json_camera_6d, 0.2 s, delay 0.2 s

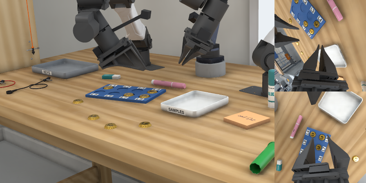R 15 -75 1282, 55 81 21, -2 27 -96, 43. L 126 -86 1278, -46 85 27, 89 44 12, 7. Camera 379, -7 -96 -27
{"right": {"position": [0.015, -0.075, 1.282], "rotation": [0.835, -0.526, -0.163, -0.021, 0.266, -0.964], "gripper": 0.043}, "left": {"position": [0.126, -0.086, 1.278], "rotation": [0.020, -0.290, 0.957, 0.889, 0.443, 0.116], "gripper": 0.007}}

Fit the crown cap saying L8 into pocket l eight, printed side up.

{"done": true}
